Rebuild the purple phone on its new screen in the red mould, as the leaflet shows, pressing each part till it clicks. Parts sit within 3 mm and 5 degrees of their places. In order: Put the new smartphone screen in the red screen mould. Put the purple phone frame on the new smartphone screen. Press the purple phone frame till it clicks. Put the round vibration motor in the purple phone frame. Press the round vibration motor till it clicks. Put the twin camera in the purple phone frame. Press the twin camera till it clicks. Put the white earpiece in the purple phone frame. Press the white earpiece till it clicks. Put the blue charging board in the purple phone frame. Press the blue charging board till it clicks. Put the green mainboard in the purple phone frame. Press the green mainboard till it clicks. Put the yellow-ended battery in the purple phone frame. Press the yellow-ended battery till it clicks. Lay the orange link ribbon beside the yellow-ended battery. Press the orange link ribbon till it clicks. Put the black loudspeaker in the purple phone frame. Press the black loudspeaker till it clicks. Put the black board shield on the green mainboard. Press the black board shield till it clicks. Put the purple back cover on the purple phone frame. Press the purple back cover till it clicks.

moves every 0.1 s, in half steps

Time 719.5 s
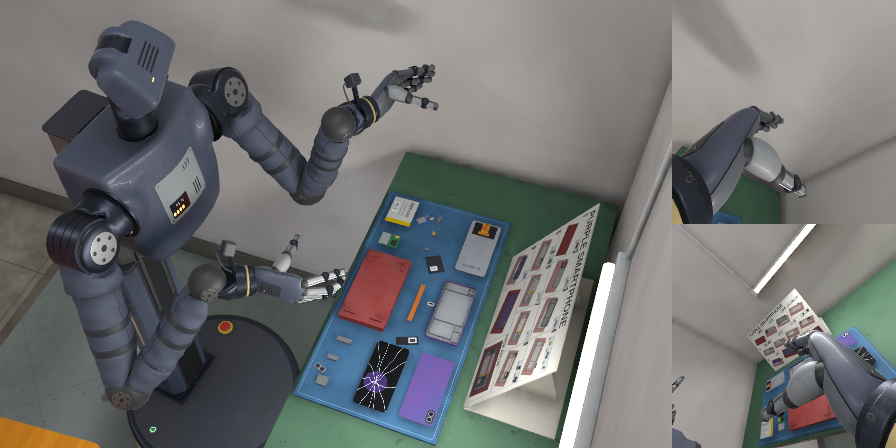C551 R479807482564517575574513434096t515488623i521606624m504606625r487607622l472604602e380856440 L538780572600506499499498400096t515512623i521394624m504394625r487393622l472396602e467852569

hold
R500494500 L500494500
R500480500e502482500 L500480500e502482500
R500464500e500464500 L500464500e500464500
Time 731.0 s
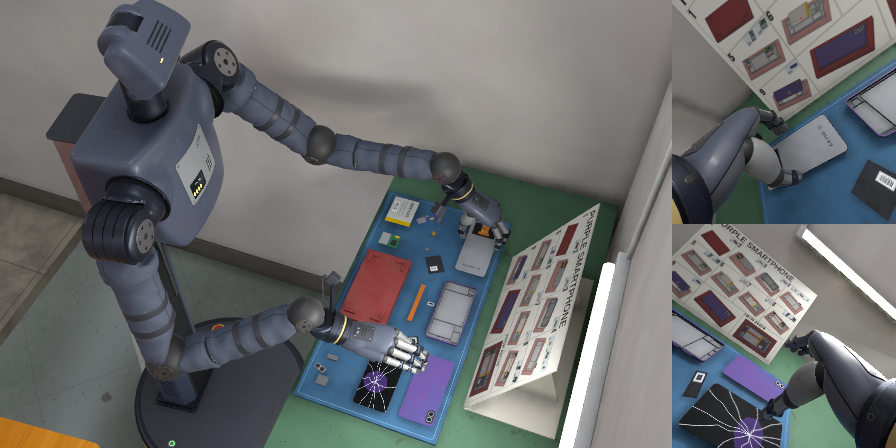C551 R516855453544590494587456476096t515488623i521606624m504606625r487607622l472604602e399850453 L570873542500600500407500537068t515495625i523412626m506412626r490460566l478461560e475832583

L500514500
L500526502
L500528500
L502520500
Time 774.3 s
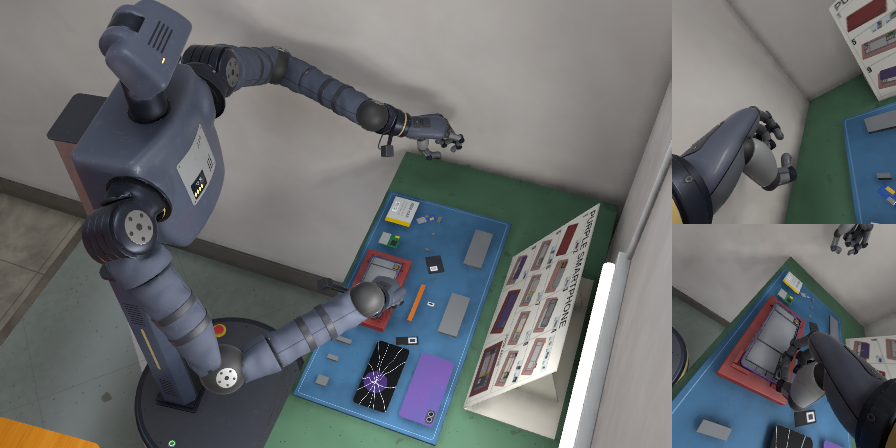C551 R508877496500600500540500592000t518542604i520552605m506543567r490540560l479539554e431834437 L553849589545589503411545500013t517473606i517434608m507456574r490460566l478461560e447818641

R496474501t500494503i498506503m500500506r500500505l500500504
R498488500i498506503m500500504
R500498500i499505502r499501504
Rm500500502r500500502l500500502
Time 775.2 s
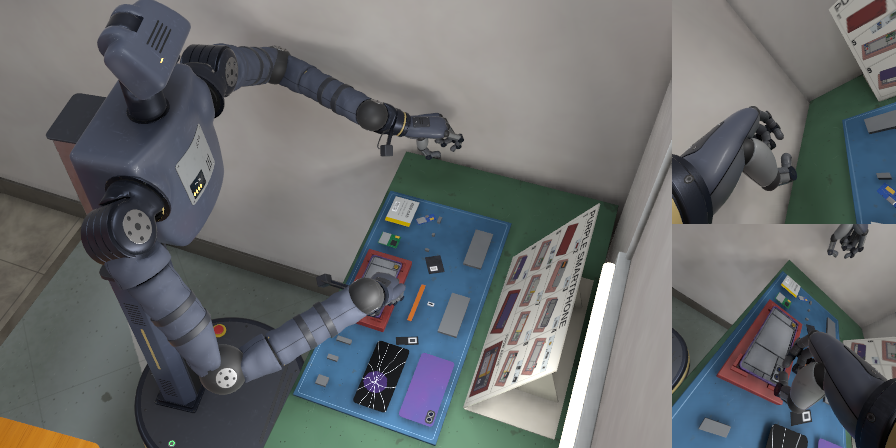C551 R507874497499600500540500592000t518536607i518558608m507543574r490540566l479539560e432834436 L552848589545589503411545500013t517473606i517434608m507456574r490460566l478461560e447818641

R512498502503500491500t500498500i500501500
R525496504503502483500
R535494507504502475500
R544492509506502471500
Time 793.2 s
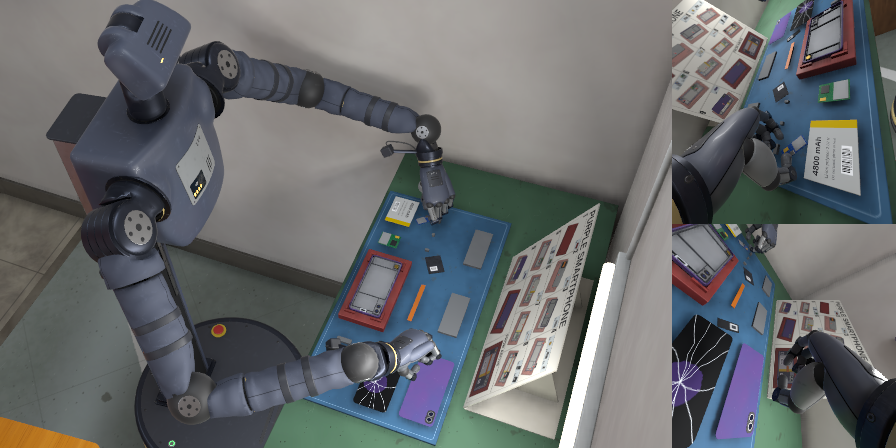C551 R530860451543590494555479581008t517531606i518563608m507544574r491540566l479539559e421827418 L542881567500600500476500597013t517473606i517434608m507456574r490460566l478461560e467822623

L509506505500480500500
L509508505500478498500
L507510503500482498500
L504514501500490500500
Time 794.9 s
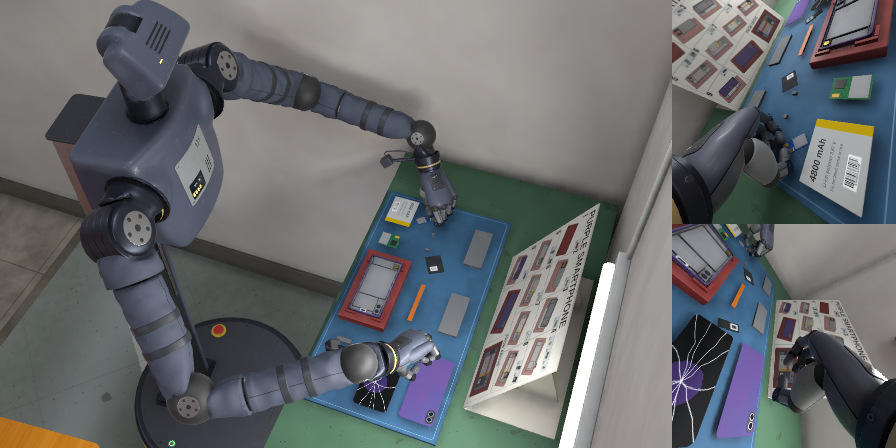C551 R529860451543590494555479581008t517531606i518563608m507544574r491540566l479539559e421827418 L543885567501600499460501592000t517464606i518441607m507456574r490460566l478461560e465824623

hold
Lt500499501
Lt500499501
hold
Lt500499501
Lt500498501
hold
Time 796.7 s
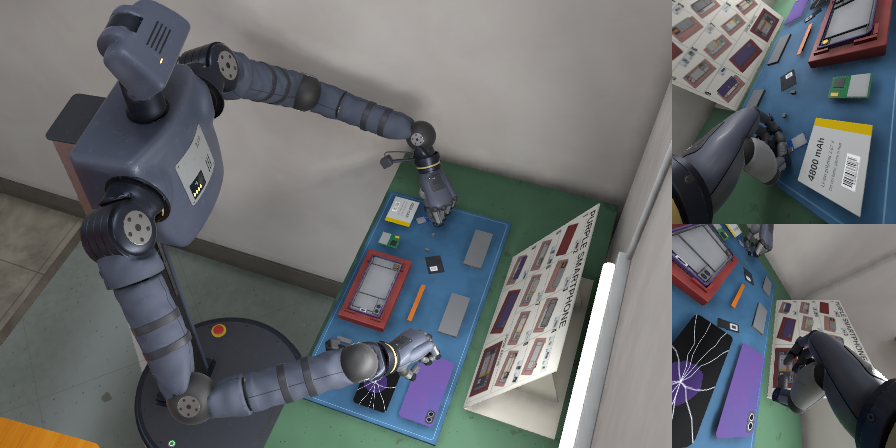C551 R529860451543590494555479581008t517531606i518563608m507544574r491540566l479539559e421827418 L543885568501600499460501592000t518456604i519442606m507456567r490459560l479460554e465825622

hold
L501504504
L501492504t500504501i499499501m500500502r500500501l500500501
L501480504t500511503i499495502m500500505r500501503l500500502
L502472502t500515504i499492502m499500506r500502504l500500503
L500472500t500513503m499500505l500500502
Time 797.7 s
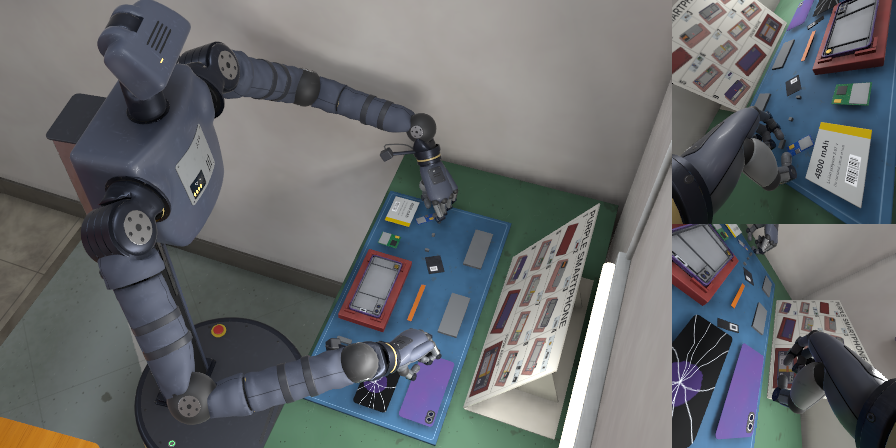C551 R530860451543590494555479581008t517531606i518563608m507544574r491540566l479539559e421827418 L543879568500600500460500592011t518472607i518434608m506457574r490460566l479460560e465823625

hold
hold
L497502496500508500500
L493506495500516500500
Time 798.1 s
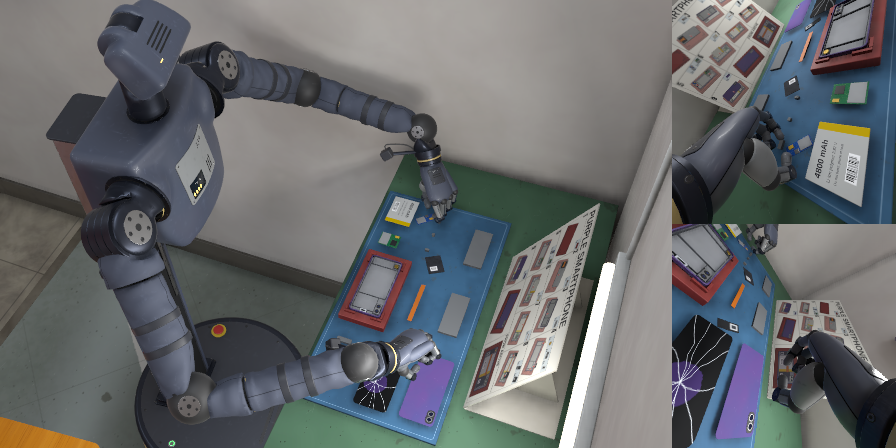C551 R530860451543590494555479581008t517531606i518563608m507544574r491540566l479539559e421827418 L543880568500600500464500593011t518472607i518434608m506457574r490460566l478461560e466823624

L491510493500522500500
L491512493500522500500
L493514497500516500500
L496516499500510500500
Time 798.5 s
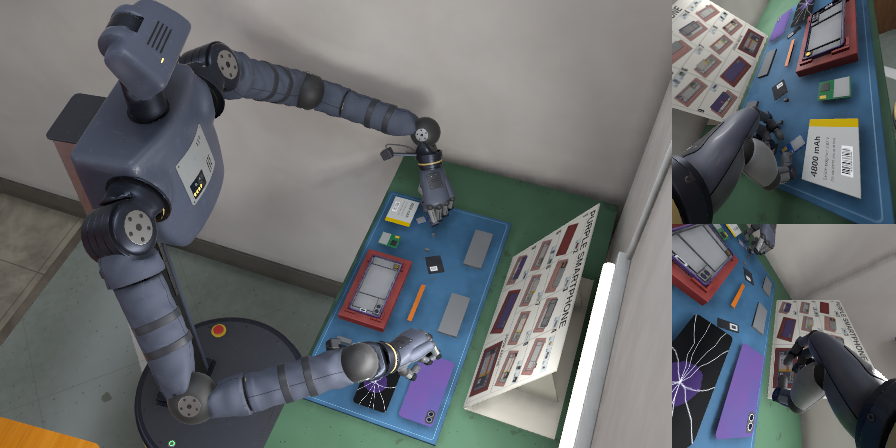C551 R530860451543590494555479581008t517531606i518563608m507544574r491540566l479539559e421827418 L541883567500600500477500597011t518472607i518434608m506457574r490460566l478461560e467823622

L498518498
L500518498
L500512500
hold
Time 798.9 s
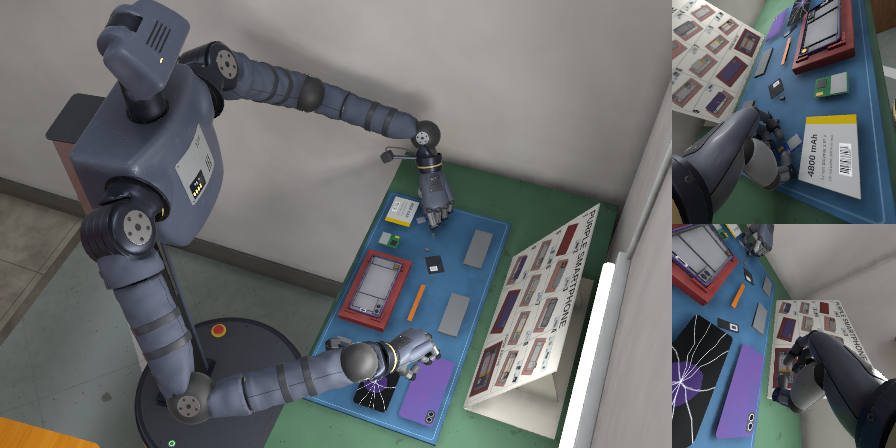C551 R529860451543590494555479581008t517531606i518563608m507544574r491540566l479539559e421827418 L541885567501600500478500597010t517471605i518435608m506457574r490460566l478461560e468824621

hold
Lt500497501i500504500
Lt500496501i500505500
Li500505500
Li500505500
Lt500499501i500505500
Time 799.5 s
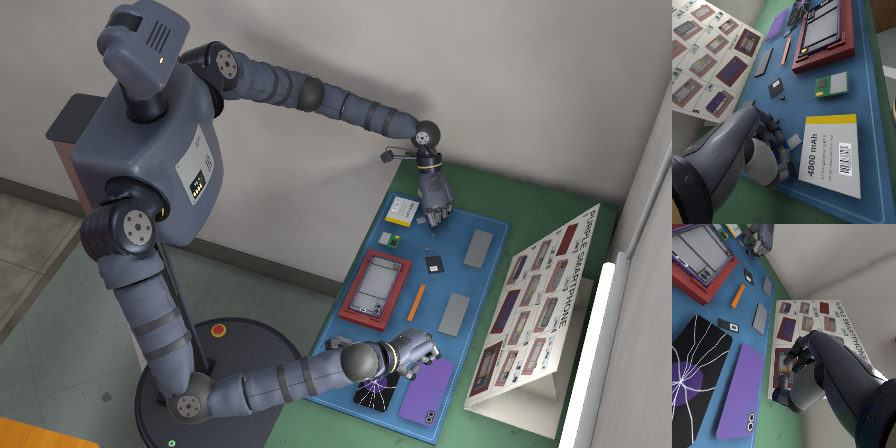C551 R529860451543590494555479581008t517531606i518563608m507544574r491540566l479539559e421827418 L541885567501600500478500597004t517467605i518439608m506457574r490460566l478461560e468824621

Lt500499502i501505500
Lt500498502i501505500
Li500503500
Lt500498501i500500499
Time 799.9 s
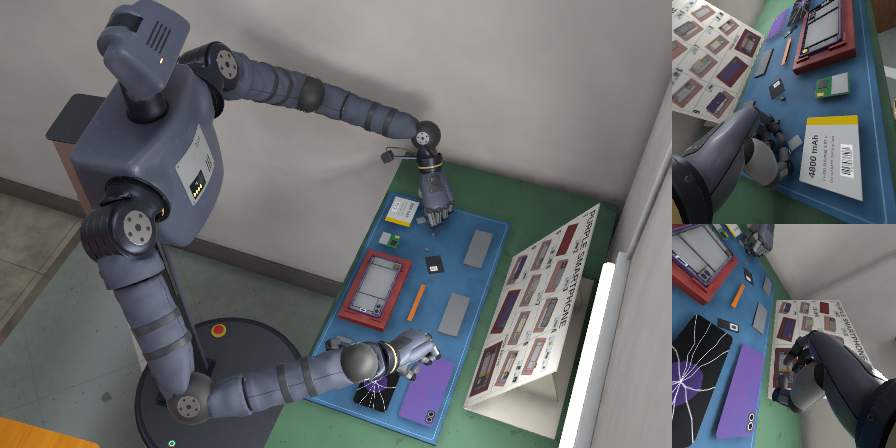C551 R529860451543590494555479581008t517531606i518563608m507544574r491540566l479539559e421827418 L542885566501600500478501597000t517464606i519443609m506457574r490460566l478461560e468824621

Lt500498501
Lt500498501
hold
Lt500499502
Lt500499502
Lt500499502
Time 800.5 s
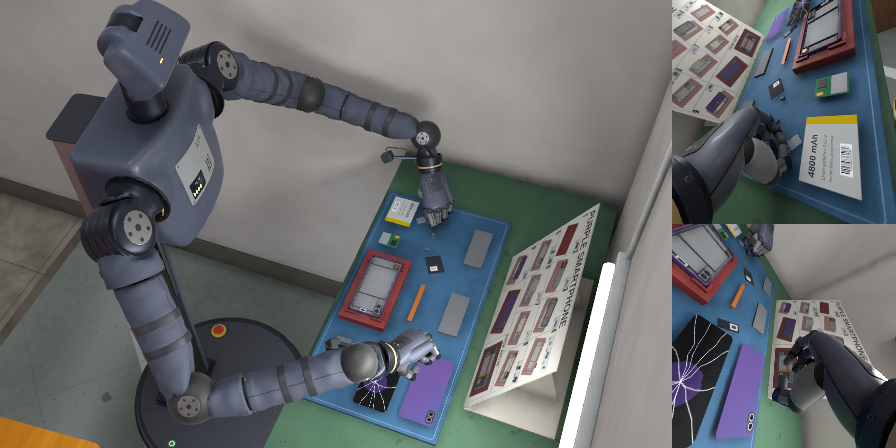C551 R529860451543590494555479581008t517531606i518563608m507544574r491540566l479539559e421827418 L542885566501600500478501597000t518458605i519442608m506457574r490460566l478461560e468824621

Lt500501501
Lt500502500i500502499r500500499
Lt501500499i501505498m500500497r500500497l501500497
Lt501498498i501506497
Lm500500497r500500497
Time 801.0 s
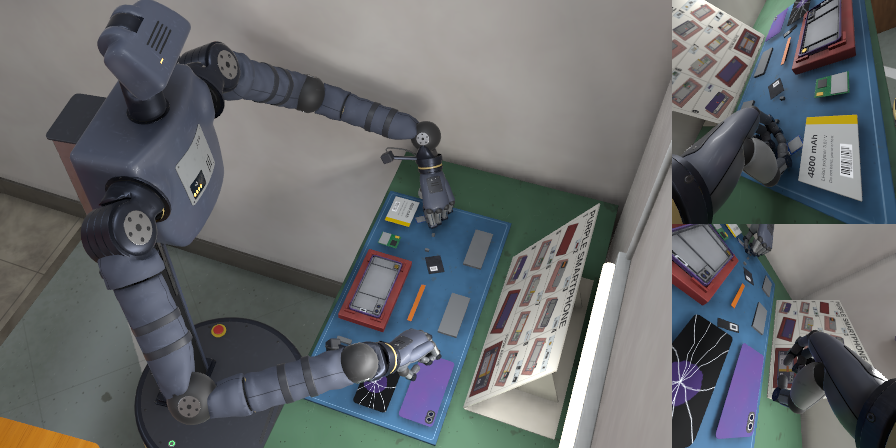C551 R530860451543590494555479581008t517531606i518563608m507544574r491540566l479539559e421827418 L541885566501600500478501598000t518457603i519445606m506457571r491460564l479461557e468824620

Lt500497499m500500497r500500497l501500497
Lt500498500m500500497
Li500503499m500500497r500500497
L498502502t499510503i499494502m500500502r499500502l500501503
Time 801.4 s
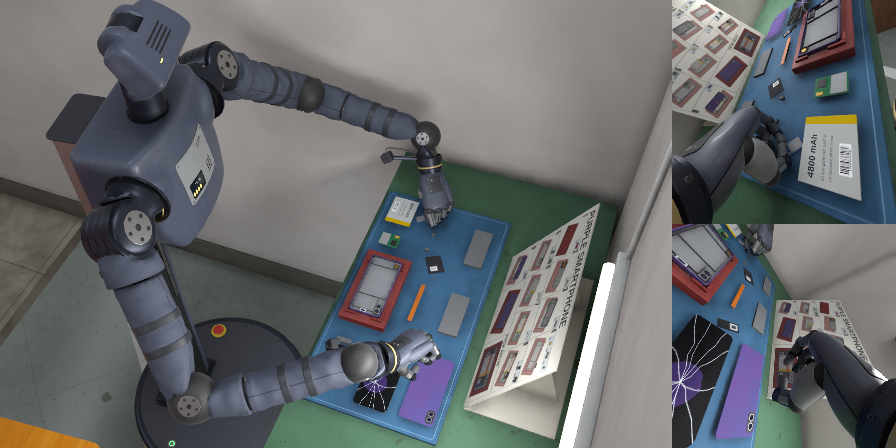C551 R530860451543590494555479581008t517531606i518563608m507544574r491540566l479539559e421827418 L541885566501600500478501598000t518457603i519445606m506456568r491460561l480461555e467824620

L499492504t499515503i498489502r499500503l500500503
L499480504t500515503l500500503
L500472502t500510502m500500502r500500502l500500502
L500472500t500503501m500500502r500500502
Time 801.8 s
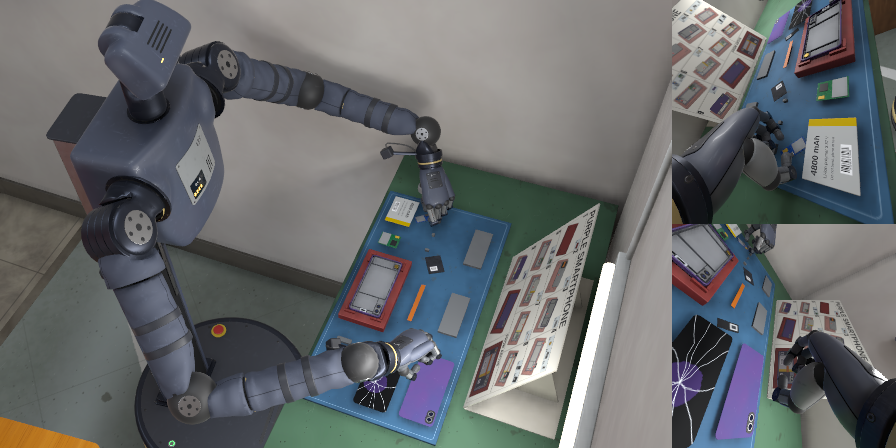C551 R530860451543590494555479581008t517531606i518563608m507544574r491540566l479539559e421827418 L541881567501600500478500597012t517473607i517435608m506457572r490460565l479461558e467823622

L500482498m500500502l500500502
Lt500499500m500500502r500499501
Lt500499499
hold
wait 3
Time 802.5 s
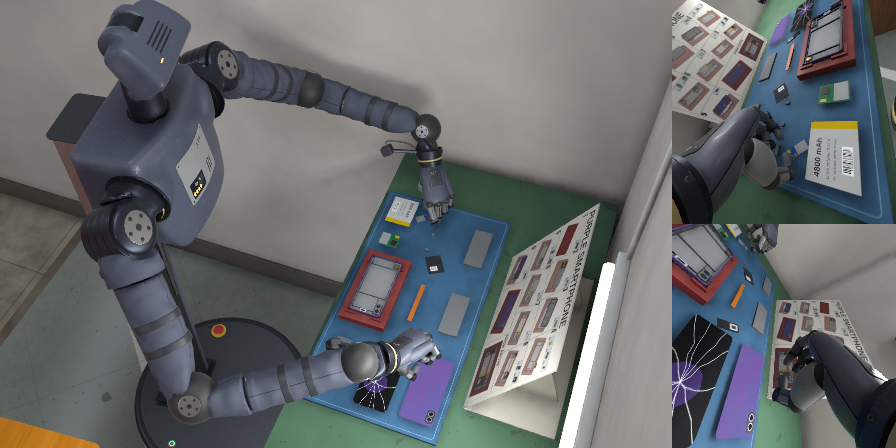C551 R530860451543590494555479581008t517531606i518563608m507544574r491540566l479539559e421827418 L541880567500600500478500597011t517472606i517434608m506457574r490460566l479461560e468822623

L505506505500492500500
L510512511500486500500
L508516511500486500500
L505518507500488500500
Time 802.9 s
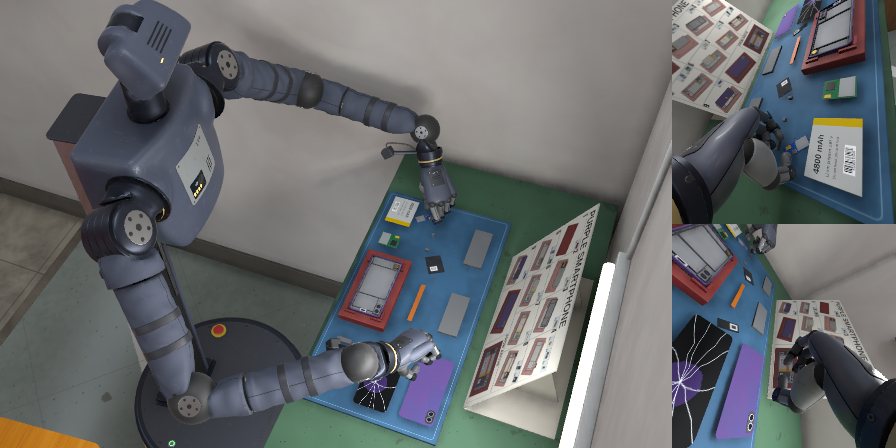C551 R530860451543590494555479581008t517531606i518563608m507544574r491540566l479539559e421827418 L543882568500600500470500596011t517472606i517434608m506457574r490460566l479461560e467823623

L503520504
L502520500
L500514500
hold
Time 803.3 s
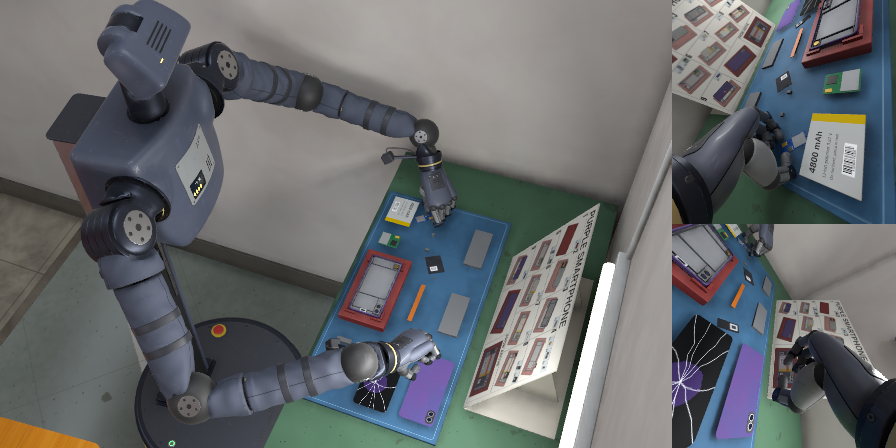C551 R529860451543590494555479581008t517531606i518563608m507544574r491540566l479539559e421827418 L543885569500600499468501595011t517472606i518435607m506457574r490460566l479461560e466824622

hold
Lt500496500i500504500
hold
Lt500496500
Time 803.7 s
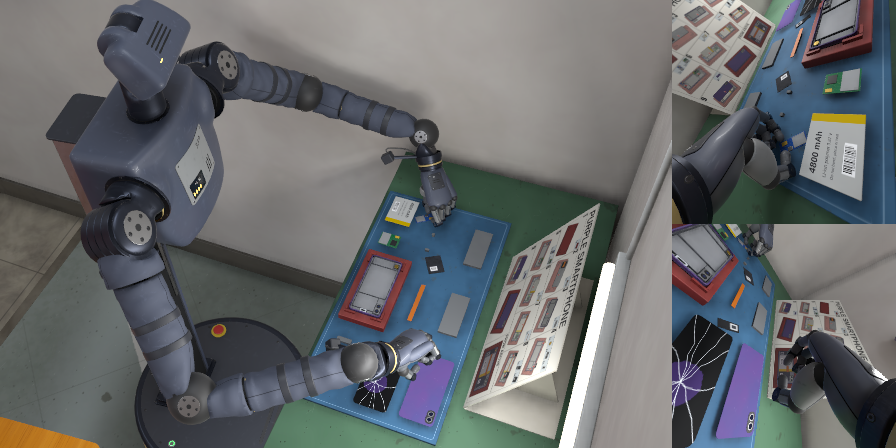C551 R529860451543590494555479581008t517531606i518563608m507544574r491540566l479539559e421827418 L543885568501600499468501595007t517469606i518437607m506457574r490460566l479461560e466824622

Lt500497500i500504500
Lt500501500i500501500
Lt500499499i500503499m500500499r500500499l500500499
Lm500500497r500500497l501500497
Lt501497499i501504499
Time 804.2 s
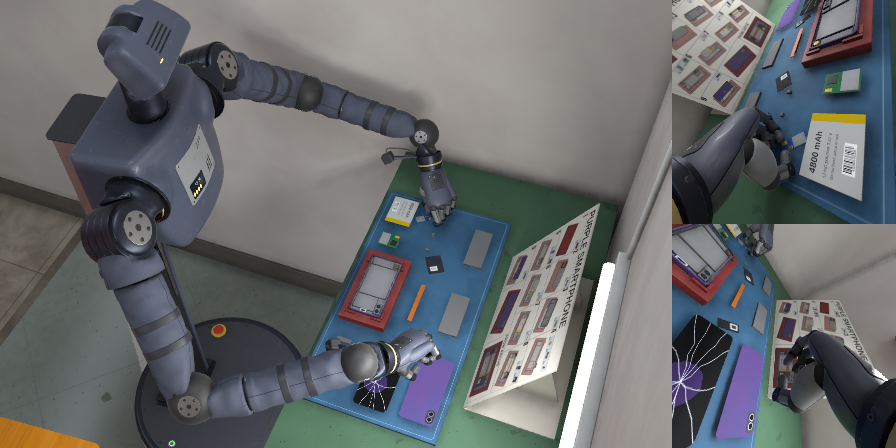C551 R530860451543590494555479581008t517531606i518563608m507544574r491540566l479539559e421827418 L543885569501600500468501595006t517468606i518439606m506457572r490460564l479461558e466824622

Li500503500m500500497r500500497l501500497
Lt500496499i500503500m500500497r500500497
Lt500496498i500504499m500500497l500500498
Lt501495498i501505499m500500497r500500497l500499498
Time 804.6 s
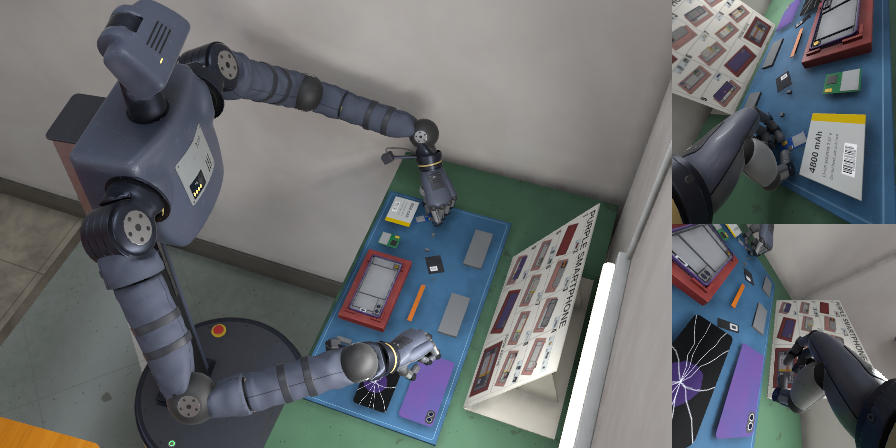C551 R529860451543590494555479581008t517531606i518563608m507544574r491540566l479539559e421827418 L543885569501600499468501595005t517468606i518439607m506457568r490460561l479461555e466824622

L500502502t501494497i501506498m500500497l500499498
L500500502
L498498500m500500497r500499498l500499498
L498492500
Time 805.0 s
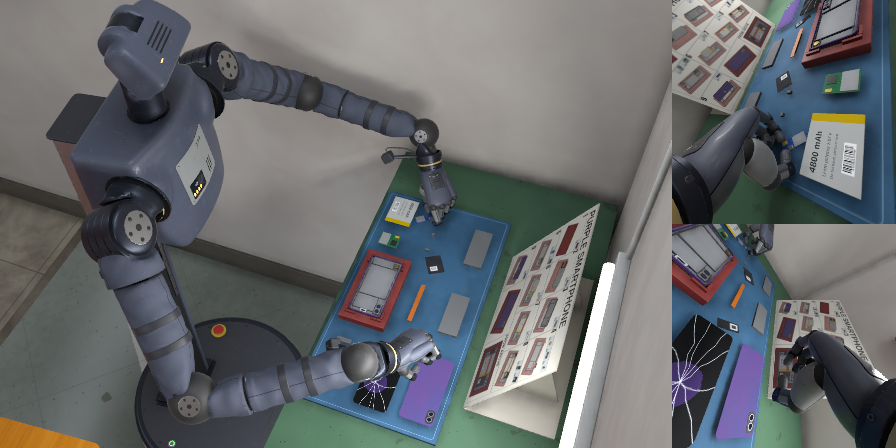C551 R530860451543590494555479581008t517531606i518563608m507544574r491540566l479539559e421827418 L543885569500600500468500595005t518468606i518439607m506457565r490459558l479460553e466824622

L500480500t500496498i501504498m500499498r500499498l500499498
L500468498t500498499i501503499m500499500r500499499l500499499
L492452487497506496500i500503499m500499501r499499500l500500501
L480444475497512492500m500500502r499499501
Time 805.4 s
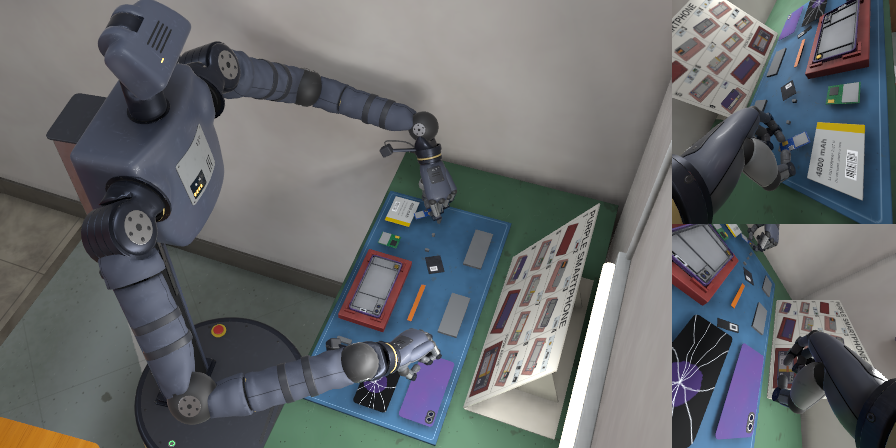C551 R530860451543590494555479581008t517531606i518563608m507544574r491540566l479539559e421827418 L542877567502600499470502596006t518468606i518439608m506456564r490458558l478459552e466822624

L467456459498520486500m500500502
L459476446497526482500
L454488436497530480500
L451492433500532484500
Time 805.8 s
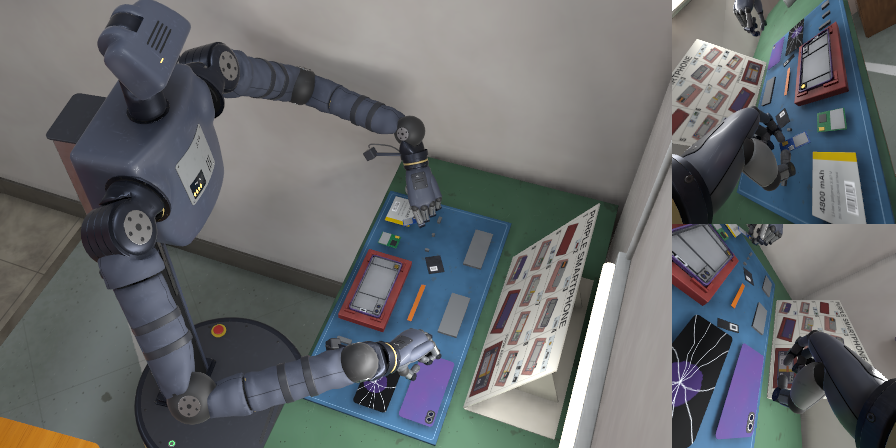C551 R530860451543590494555479581008t517531606i518563608m507544574r491540566l479539559e421827418 L533871555515599496490506599006t518468606i518439608m506456566r490458558l478459553e463823626

L451496429503534491500m500500501r500500501l501500501
L452502426504534501500
L456506428505532509500
L459510433509530517500
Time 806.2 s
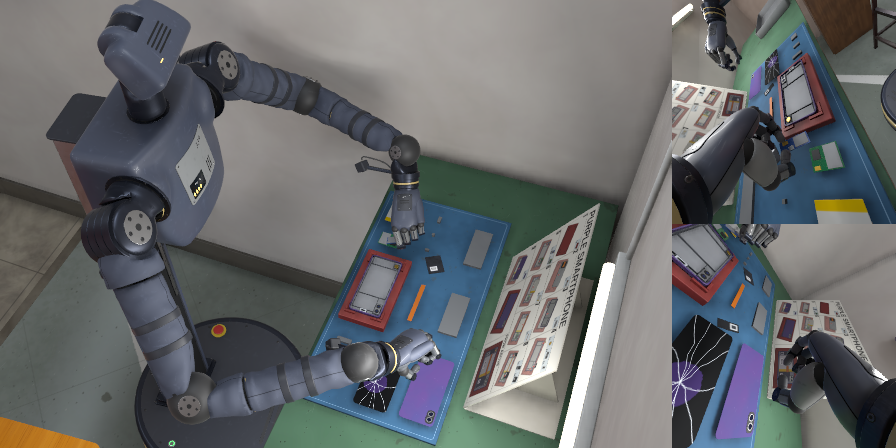C551 R530860451543590494555479581008t517531606i518563608m507544574r491540566l479539559e421827418 L523872540512599496515502599006t518468606i518439608m506456567r490458559l479459554e466825620

L462510439509528521500
L467512444507526521500
L473514456505520517500
L481514469504514512500
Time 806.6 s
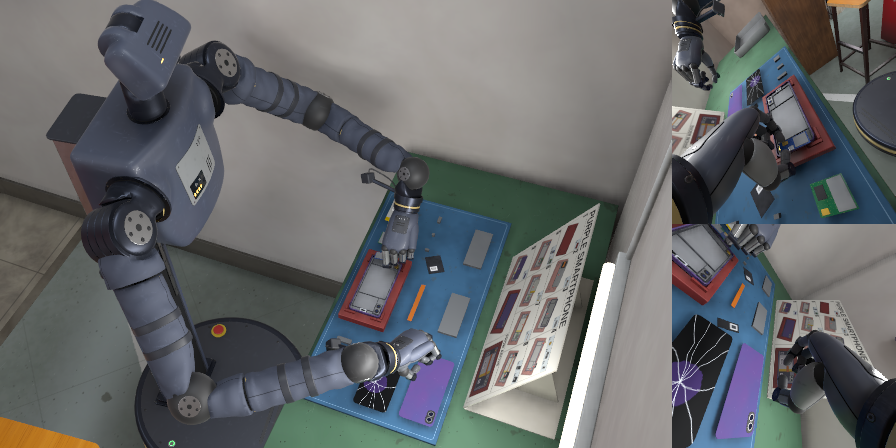C551 R530860451543590494555479581008t517531606i518563608m507544574r491540566l479539559e421827418 L516875529498600500531500595006t518468606i518439608m506456567r490458559l479459554e473827608

L490508485
L497504496500502502500
hold
hold
hold
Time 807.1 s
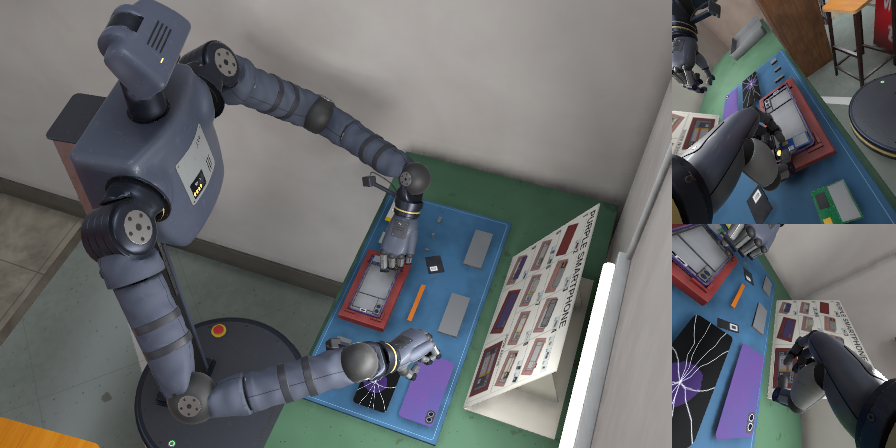C551 R530860451543590494555479581008t517531606i518563608m507544574r491540566l479539559e421827418 L515876528496600501533500594006t518468606i518439608m506456567r490458559l479459554e474827605

L502504500503496504500
L504508501505494505500
L504510501503496506500
L502510500
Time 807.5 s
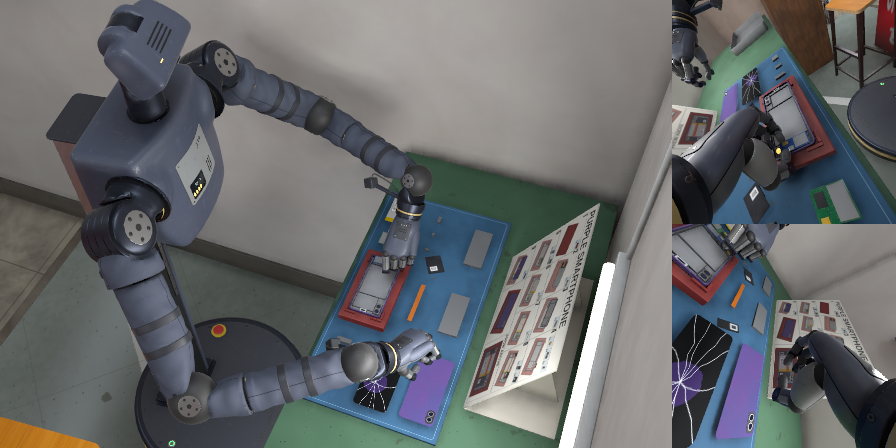C551 R530860451543590494555479581008t517531606i518563608m507544574r491540566l479539559e421827418 L516877528493600503531499595006t518468606i518439608m506456567r490458559l479459554e475827604

L500506500500498500500
Lt499499500
Li500501500
Lt500501500i500499500
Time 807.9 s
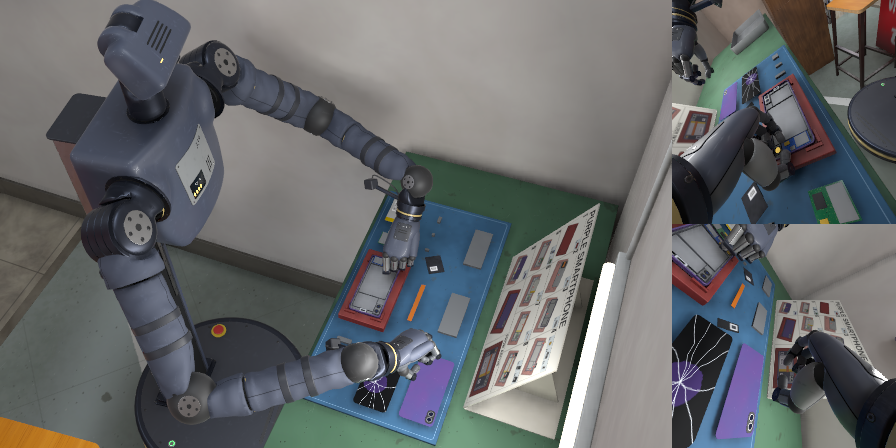C551 R530860451543590494555479581008t517531606i518563608m507544574r491540566l479539559e421827418 L516878528493600503530499595004t517467606i518441607m506456567r490458559l479459554e475827604

Lt501503500i500496500
Lt501504501i500496500
Lt500503500
hold
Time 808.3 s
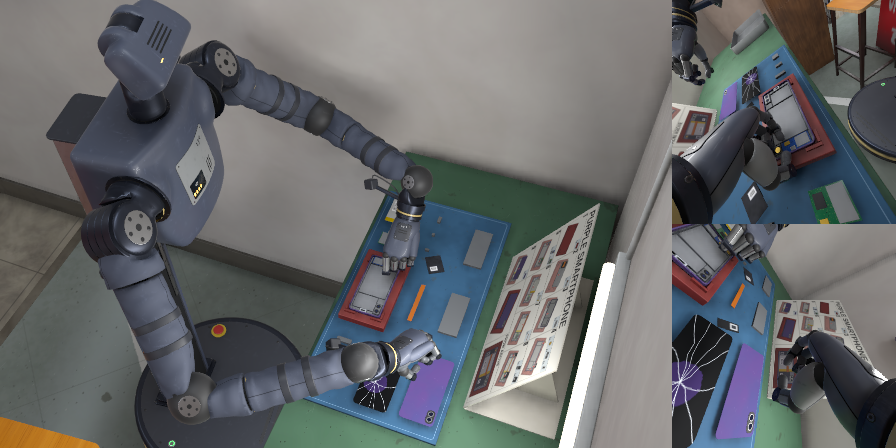C551 R530860451543590494555479581008t517531606i518563608m507544574r491540566l479539559e421827418 L516878528493600503530499595009t518470606i518436607m506456567r490458559l479459554e475827604

L500492500t500502500
L500484500t500504500i499496500m500500502r500501502l500501501
L497486509494500501500m500501504r500500502
L495496517488500500500t499502500m500501505r500500503l500500503
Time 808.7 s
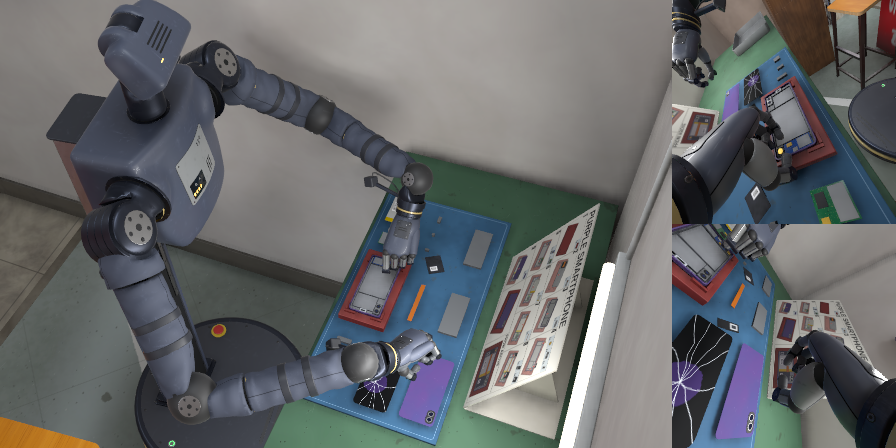C551 R530860451543590494555479581008t517531606i518563608m507544574r491540566l479539559e421827418 L516876528493600501530501595015t518474606i517433607m506456569r490459561l478460555e474827605

L492500524481500497500m500500505r500500503
L492500528477500497500i500499500m500500503l500500502
L492500526480500499500m500500502r500500502l500500502
L495502517484498498500r500500502
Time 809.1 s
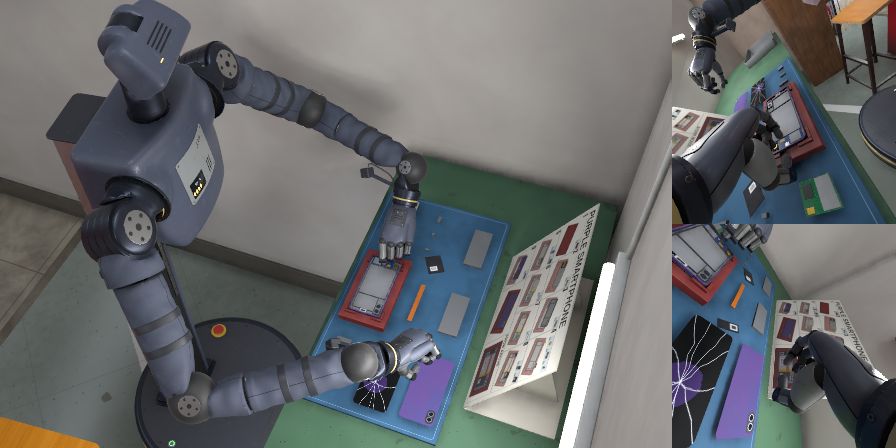C551 R530860451543590494555479581008t517531606i518563608m507544574r491540566l479539559e421827418 L514876533494599487530514594015t517474606i517432607m506457574r490459564l478460558e469829612

L497500509l501500501
L498500502498500500500r500501501l501501501
hold
Lr500501501
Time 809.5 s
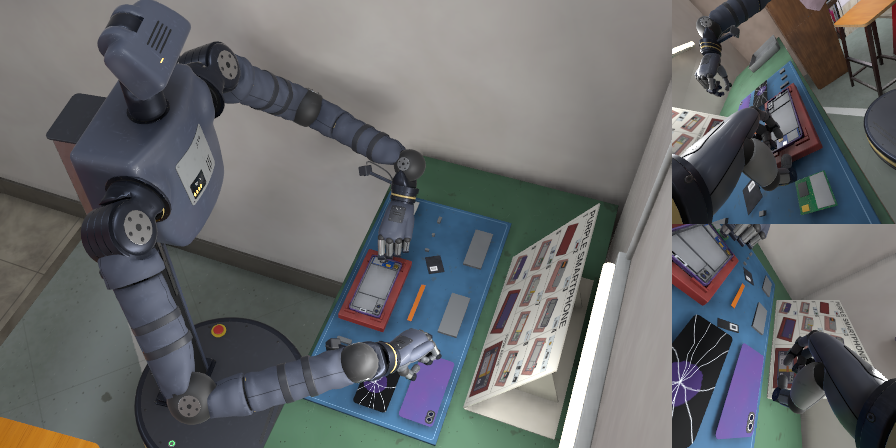C551 R530860451543590494555479581008t517531606i518563608m507544574r491540566l479539559e421827418 L514876534494598483529518594015t517474606i517431607m506457574r490459566l479461559e467829614

hold
hold
L498512498
L498524498
L498528498
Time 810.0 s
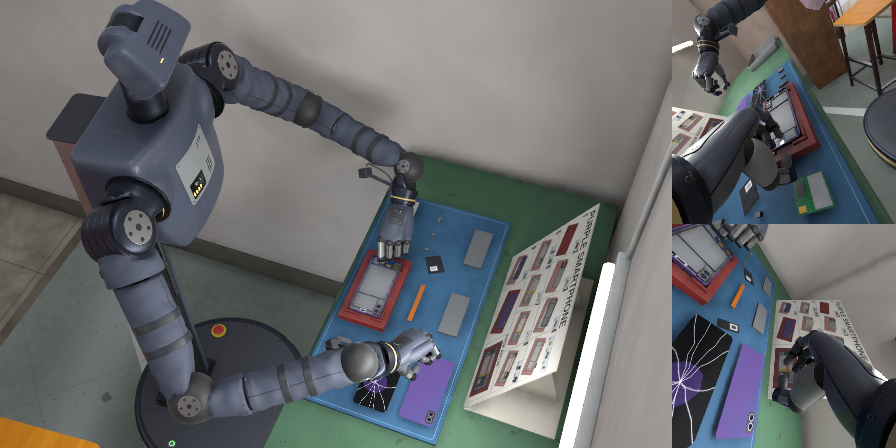C551 R530860451543590494555479581008t517531606i518563608m507544574r491540566l479539559e421827418 L514878534494598483529518594015t517474606i517431607m506457574r490460566l479461559e466830613

L498522500
L498522502
L498528502
L499534504i499499504
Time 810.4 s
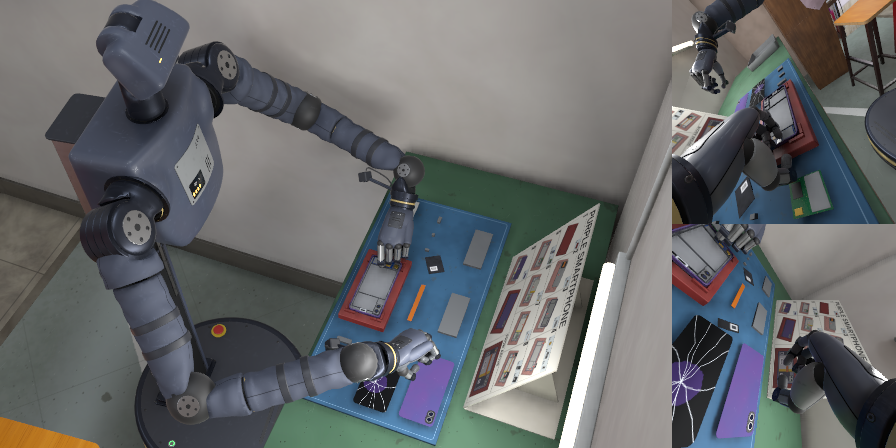C551 R529859451543590494555479581008t517531606i518563608m507544574r491540566l479539559e421827418 L514880533495598482529519594015t517474606i518433603m506457574r490460566l479461559e466831612

L499538506i499498506
Li498497507
L497530509i498497509
L499514508i498496510
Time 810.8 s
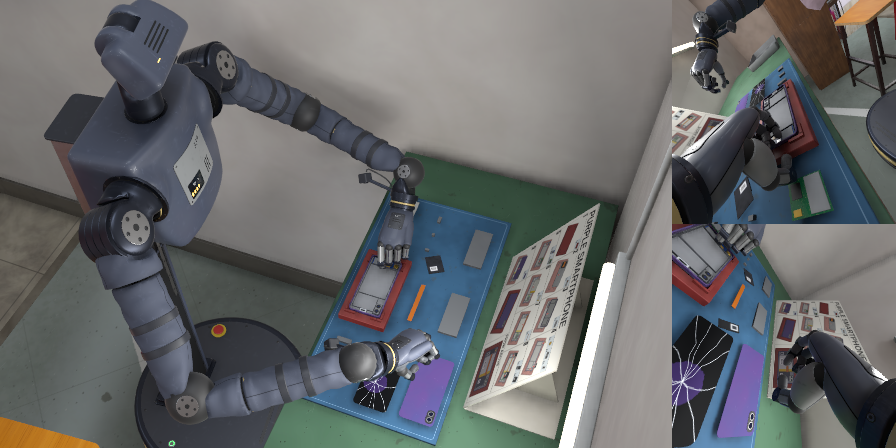C551 R529859451544590494555479581008t517531606i518563608m507544574r491540566l479539559e421827418 L514881533495598481529520594015t517474606i518433602m506457574r490460566l479461559e466831611

L499496508i498495511
L499482506e506488515
L501476504i498495506
L502480500
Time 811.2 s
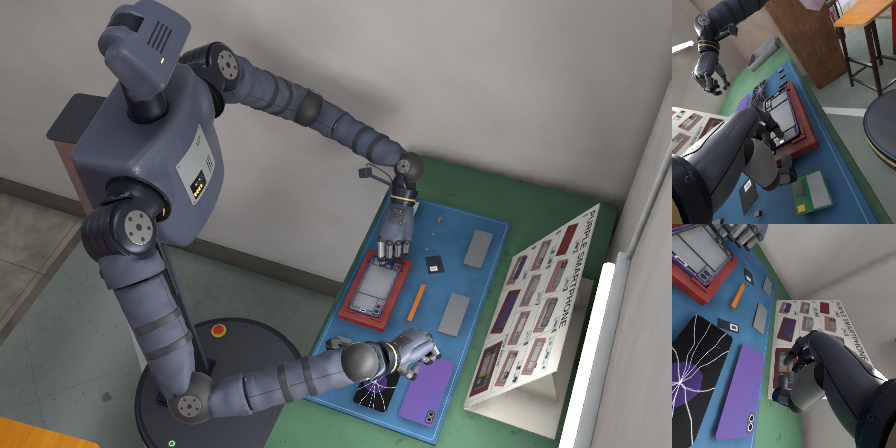C551 R530860451543590494555479581008t517531606i518563608m507544574r491540566l479539559e421827418 L514877534494598483529518594017t517474606i516428613m506457574r490460566l479461559e467829614

Li501502496
Li501503495
Li501503495
hold
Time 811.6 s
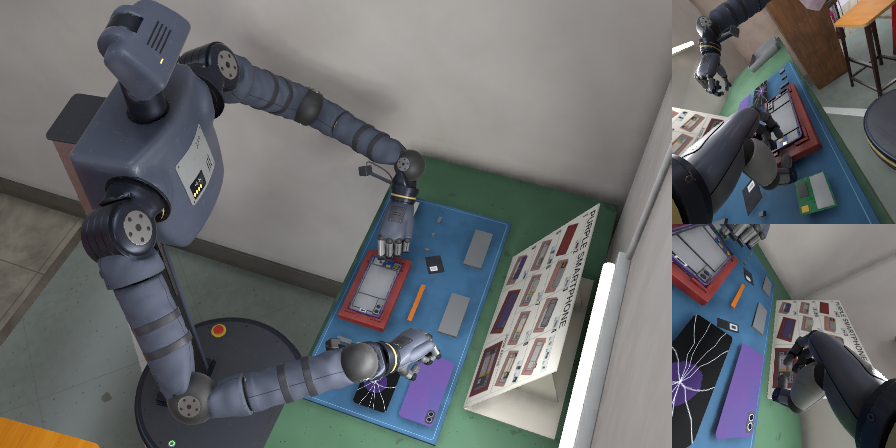C551 R530859451543590494555479581008t517531606i518563608m507544574r491540566l479539559e421827418 L514876534494598483529518594016t517474606i517431609m506457574r490460566l479461559e467829614

hold
hold
L499482504501500496500t500505500i500495500
L500466510503500491500
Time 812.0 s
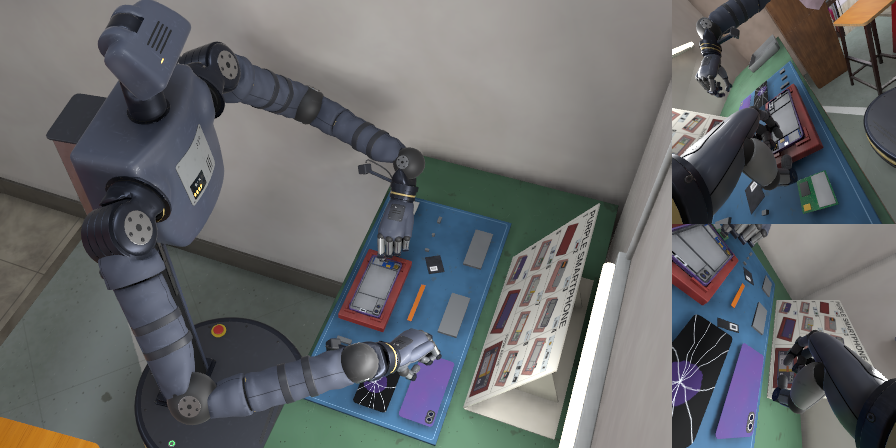C551 R530860451543590494555479581008t517531606i518563608m507544574r491540566l479539559e421827418 L514873535497599484530516594019t517477606i517429608m506457574r490460566l479461559e467828615

L501474520505498483500
L503492530510498476500
L504502542513500482500
L508506551515500494500
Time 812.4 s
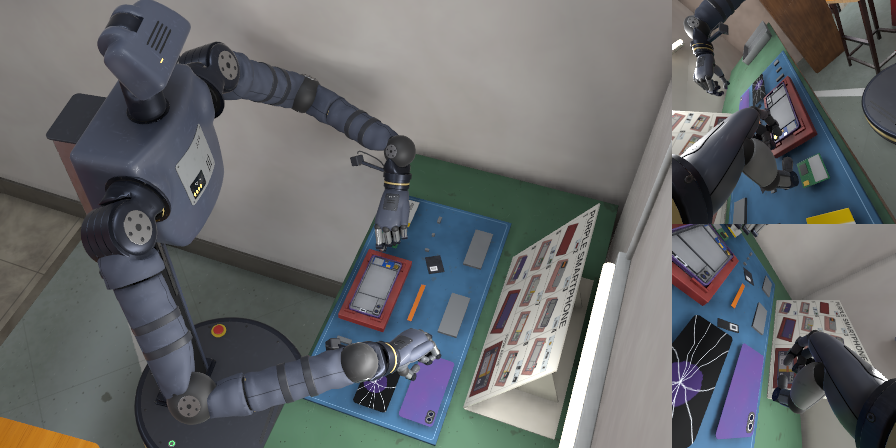C551 R529860451543590494555479581008t517531606i518563608m507544574r491540566l479539559e421827418 L515872542510599492531505595023t517479606i517427608m506457574r490460566l479461559e465825622

L512510549515500508500
L512516539513500516500i499500500
L507526521506500515500
L502532510504500510500
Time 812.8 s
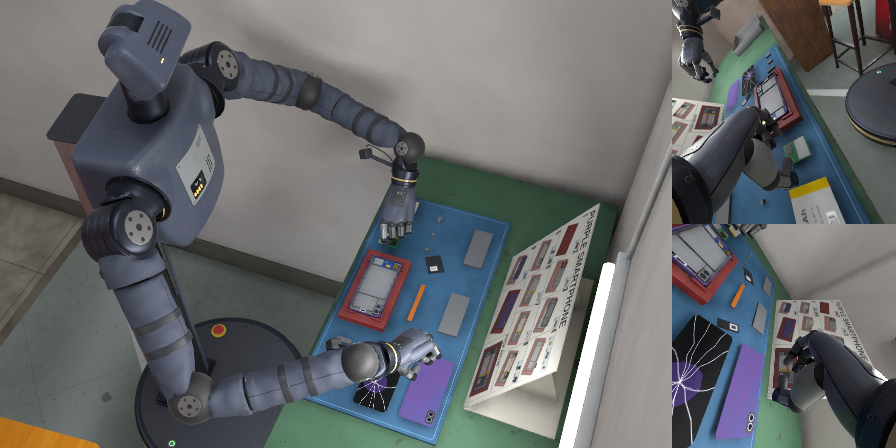C551 R530860451543590494555479581008t517531606i518563608m507544574r491540566l479539559e421827418 L517876550500600499530501595023t517479606i516427608m506457574r490460566l479461559e467823622

L499522504
L498508500
hold
hold
hold
